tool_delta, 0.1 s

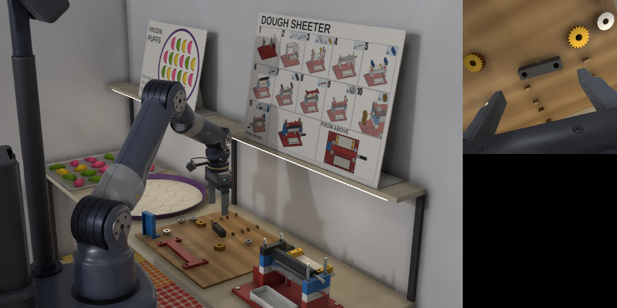R -42 765 1851, 0 100 0, -40 0 92, 94. Base. Camera 1669, 0 31 95, 100 0 0

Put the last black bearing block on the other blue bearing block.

R500500501500500500497 B500500500
